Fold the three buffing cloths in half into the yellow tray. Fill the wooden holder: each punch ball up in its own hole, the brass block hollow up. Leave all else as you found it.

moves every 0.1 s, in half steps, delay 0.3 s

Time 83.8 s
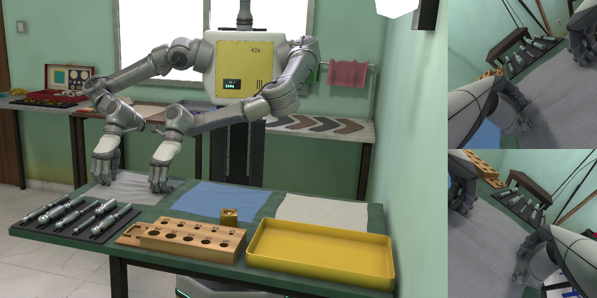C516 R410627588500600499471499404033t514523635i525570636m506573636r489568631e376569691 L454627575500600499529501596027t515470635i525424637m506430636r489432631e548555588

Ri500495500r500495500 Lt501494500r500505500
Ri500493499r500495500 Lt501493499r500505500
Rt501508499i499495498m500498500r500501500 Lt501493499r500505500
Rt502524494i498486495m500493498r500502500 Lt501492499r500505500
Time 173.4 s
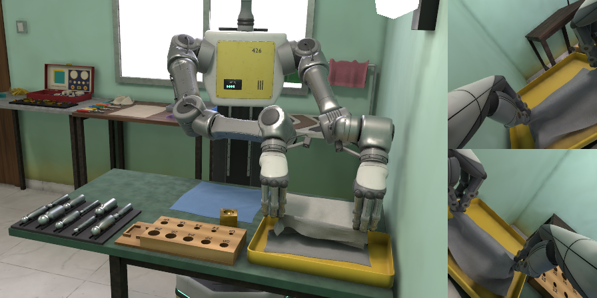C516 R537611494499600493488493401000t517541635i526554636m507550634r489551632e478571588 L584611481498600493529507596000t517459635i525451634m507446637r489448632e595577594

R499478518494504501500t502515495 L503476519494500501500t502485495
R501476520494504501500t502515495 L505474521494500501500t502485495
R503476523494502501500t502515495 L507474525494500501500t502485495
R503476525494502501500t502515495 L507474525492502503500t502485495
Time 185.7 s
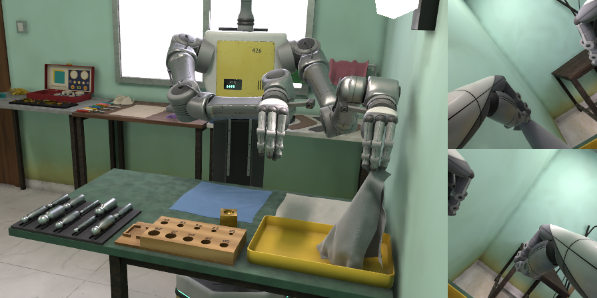C516 R531567477490585448483447417000t517542634i525552635m507553635r489555632e474558581 L579568464484585449525553581000t517458635i525450634m507446637r489448632e594571590

Lt502485495
Lt502485495
Lt502485495
Lt502485495
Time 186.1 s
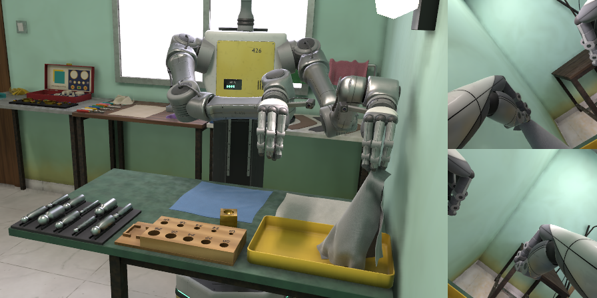C516 R531568477490585448483447417000t517542634i525552635m507553635r489555632e474558582 L579568463484585449525553581000t517458635i525450634m507446637r489448632e594571590

Lt502485495
Lt502485495
Lt502485495
Lt502485495
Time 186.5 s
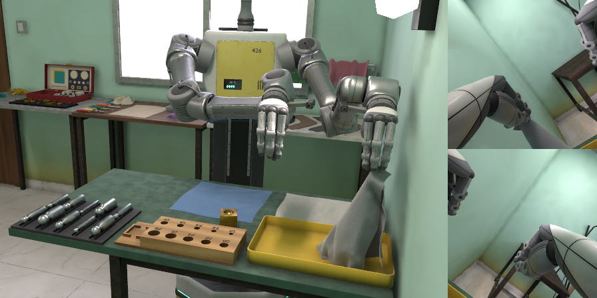C516 R531568477489585448483447417000t517542634i525552635m507553635r489555632e474558581 L579568463484585449525553581000t517458635i525450634m507446637r489448632e594571590

Lt502485495
Lt502485495
Lt502485495
Lt502485495
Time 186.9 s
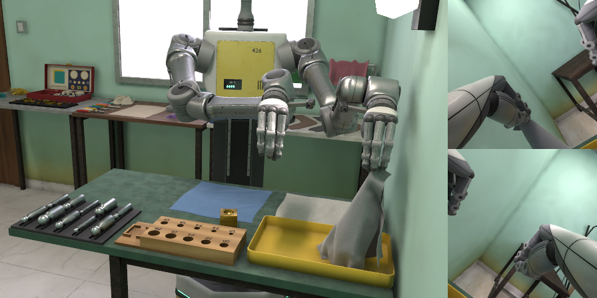C516 R531568477489585448483447417000t517542634i525552635m507553635r489555632e474558581 L579568463484585449525553581000t517458635i525450634m507446637r489448632e594571590

Lt502485495
Lt502485495
Lt502485495
Lt502485495
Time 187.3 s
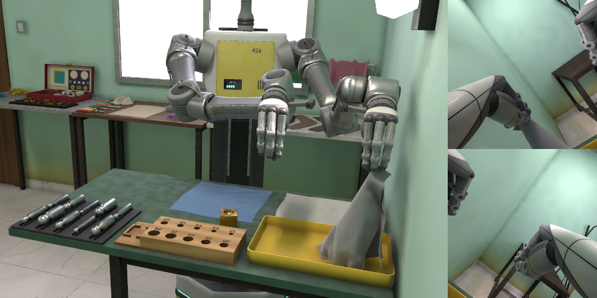C516 R531568477489585448483447417000t517542634i525552635m507553635r489555632e474558582 L579568463484585449525553581000t517458635i525450634m507446637r489448632e594571590

Lt502485495
Ri501503500 Lt502485495
Ri501503500 Lt502485495
Ri501503500 Lt502485495
Ri500504500 Lt502485495
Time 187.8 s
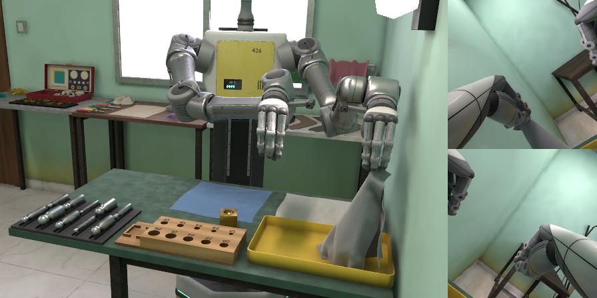C516 R531568477489585448483447417000t517542634i525552635m507553635r489555632e474558582 L579568463484585449525553581000t517458635i525450634m507446637r489448632e594571590

Ri500504500 Lt502485495
Ri501503500 Lt502485495
Ri501503500 Lt502485495
Ri501503500 Lt502485495
Ri501503500 Lt502485495
Ri501503500 Lt502485495
Ri501503500 Lt502485495
Lt502485495
Lt502485495
Lt502485495
Lt502485495
Lt502485495
Lt502485495
R497496504i501504500 L497496504t502485495
R493494507500502500500t499496500i502510502m500507501r500507501 L495492507t502485495
R488494510500502498500t497482501i502523503m500515501r500520501 L491486509t502485495
R482492516501504494500t496473500i503535502m500526501r500524500 L484478512t502485495
R477488521501504492500t496476500i500526500m500526500r500524499 L478470515t502485495
R470486526501504492500i499517498m500516500 L473464518t502485495
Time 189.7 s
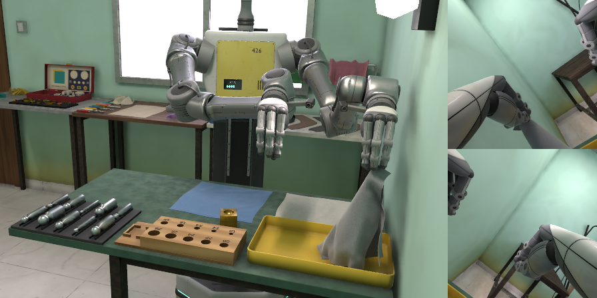C516 R530567478489585448482447417000t517541634i526555636m507557635r489559632e474558581 L579567464484585449525553581000t517458635i525450634m507446637r489448632e594571590

R464488529501506492500t499495499i498504498m500508499e465510501 L471460522t502485495
R457486532502506488500t500499499 L466456526t502485495
R452486538502506486500t500501500 L460454529t502485495
R443488547502506484500 L453454536t502485495
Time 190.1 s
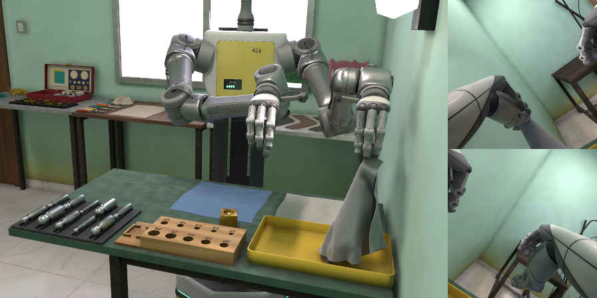C516 R526565482492586449477449417055t513514634i527587637m507584636r489585632e470561582 L575561467484585449525553581000t517458635i525450634m507446637r489448632e592571590

R436492552502506484500 L448456541t502485495
R432496555502502484500 L443464547t502485495e495506503
R431500557503500482500t500501500i499499499 L440470550t502485495e497508504
R429504559504500482500 L444474555t502485495e507508505
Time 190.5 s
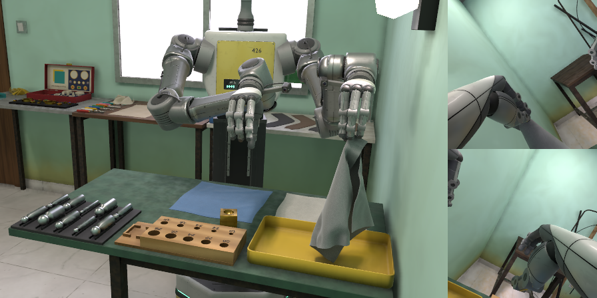C516 R516563490499586450469452418055t513515634i526587636m507586635r489586631e459565584 L566553473485585449525553581000t517458635i525450634m507446637r489448632e589572590

R431506561504500482500i499499500 L441476558t502485495e503508505
R431508559502498484500 L441480558t502485495
R433512559502498484500e433538547 L441482560t502485495e491508505
R431514559502498484500e432536551 L439482560t502485495e500504502
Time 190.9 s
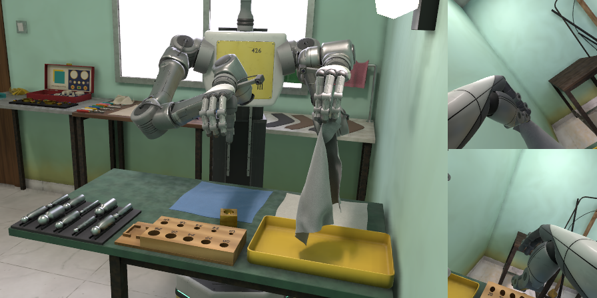C516 R502563502510587451463458417054t513516634i525586635m507586635r489586631e446574590 L555546483485585449524553581000t517458635i525450634m507446637r489448632e588574591

R431514559502498484500e436536556 L441484560t502485495e498502502
R431514557502498484500e437536560 L441486562t502485495e500500500
R430514555502498484500e438532564 L439488562t502485495e498498498
R428516553502498484500e438530568 L439492562t502485495e494498497
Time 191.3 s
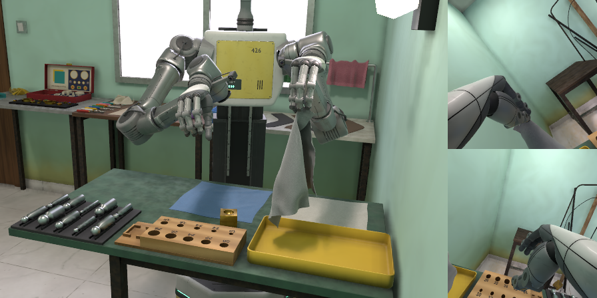C516 R489566514521585452459463417054t513516634i525586636m507586635r489586631e432582600 L542543495485585449524553581000t517458635i525450634m507446637r489448632e588577593

R428516551502496484500e439526574 L437494560t502485495e495492495
R427516548500496484500e441524578 L435496558t502485495e487492494
R425516546500498484500e442520581 L434496555t502485495e485490492
R423518544500498486500e446516583 L432498555t502485495e485486490
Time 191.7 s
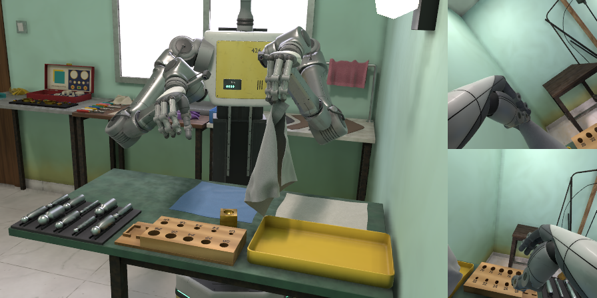C516 R476569523530583453457468416054t513516634i525586636m507586635r489586631e419590613 L531541506485585449524553581000t517458635i525450634m507446637r489448632e587577593

R425518542500498486500e449512588 L432498555t502485495e490478486
R427520542500498486500 L434498553t502485495e488474486
R428522540500498486500 L434498551t502485495e486470484
R430520537500498488500 L439498548t502485495e484468484
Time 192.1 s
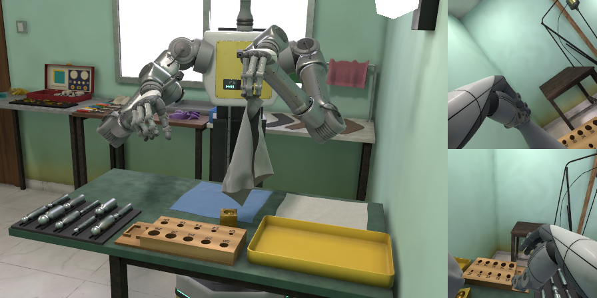C516 R459573533541579454456473414054t513516634i525586636m507586635r489586631e406594630 L516541518485585449524553581000t517458635i525450634m507446637r489448632e585575592

R435520531500498488500 L441498544t502485495e484464482
R444518528499498490500 L448498539t502485495e486464482
R448518525499498490500 L453498536t502485495e486462482
R455514522499500492500 L459498533t502485495e488462484
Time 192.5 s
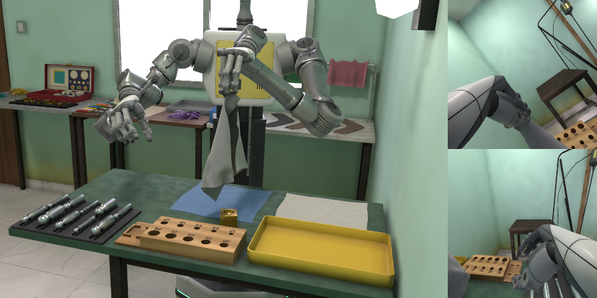C516 R447577540549575455455477414054t513516634i525586636m507586635r489586631e397595649 L504541527485585449524553581000t517458635i525450634m507446637r489448632e582570589

R459512518499500494500 L464498527t502485495e483472490
R468510516499500494500 L470498524t502485495e487472490
R472508514 L473498520t502485495e491470489
R478506511501500496500 L482496516t502485495e493474491
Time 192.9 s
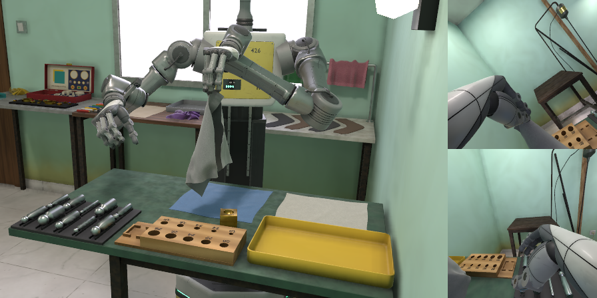C516 R436580545555571455455480413054t513516634i525586636m507586635r489586631e393594662 L493541534485585449524553581000t517458635i525450634m507446637r489448632e579562585

R485504508 L486498512t502485495
R493502505 L493498509t502485495
R497500504 Lt502485495
Lt502485495
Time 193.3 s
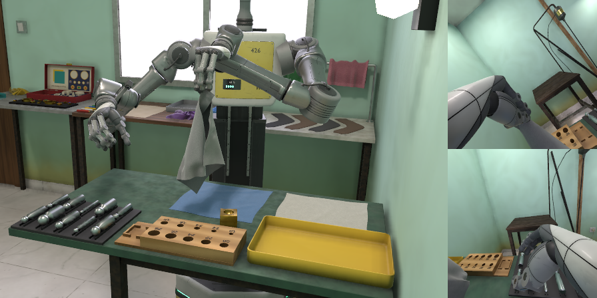C516 R429583548558569455454482413054t513516634i525586636m507586635r489586631e391593669 L487541538485585449525553581000t517458635i525450634m507446637r489448632e577557583

Lt502485495
R504498503498498500500 Lt502485495
Lt502485495
R502498502500500500500 L504498503t502485495
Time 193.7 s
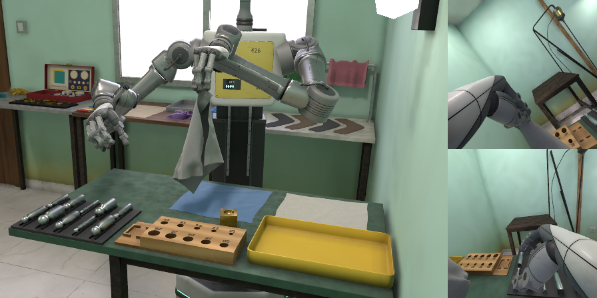C516 R428583548558569455454482413054t513516634i525586636m507586635r489586631e390593670 L486541539485585449525553581000t517458635i525450634m507446637r489448632e576557583

L508498503t502485495
Lt502485495
Lt502485495
Lt502485495
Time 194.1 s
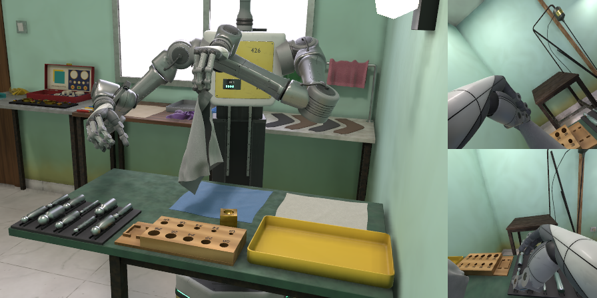C516 R428583548558568455454482413054t513516634i525586636m507586635r489586631e390593671 L486541539485585449525553581000t517458635i525450634m507446637r489448632e576557583

Lt502485495
L502498502t502485495
Lt502485495
Lt502485495
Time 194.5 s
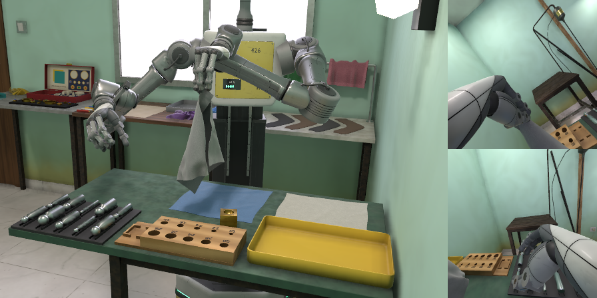C516 R428583548558568456454482413054t513516634i525586636m507586635r489586631e390593670 L487541539485585449525553581000t517458635i525450634m507446637r489448632e577557583

Lt502485495
Lt502485495
Lt502485495
Lt502485495
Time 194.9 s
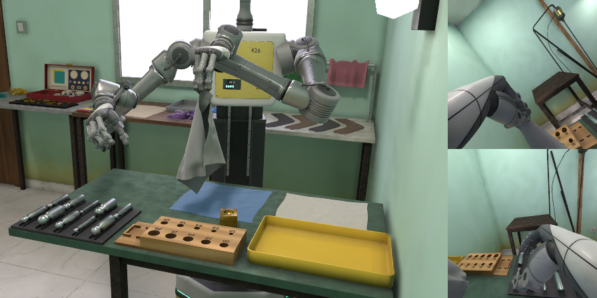C516 R428583548558568456454482413054t513516634i525586636m507586635r489586631e390593670 L487541539484585449525553581000t517458635i525450634m507446637r489448632e577557583

Lt502485495
Lt502485495
Lt502485495
Lt502485495
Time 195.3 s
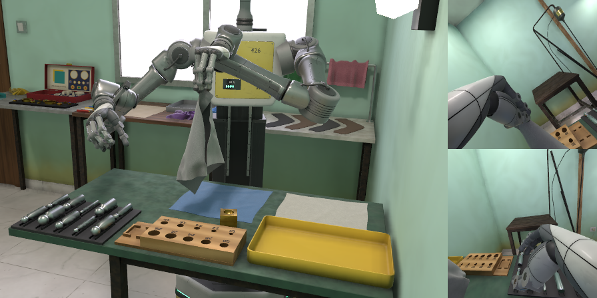C516 R428583548558568456454482413054t513516634i525586636m507586635r489586631e390593670 L487541539485585449525553581000t517458635i525450634m507446637r489448632e577557583

Lt502485495
Lt502485495
Lt502485495
Lt502485495
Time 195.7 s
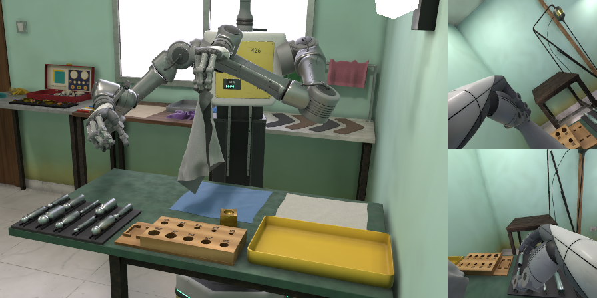C516 R428583548558568456454482413054t513516634i525586636m507586635r489586631e390593670 L487541539485585449525553581000t517458635i525450634m507446637r489448632e577557583

Lt502485495
Lt502485495
Lt502485495
Lt502485495
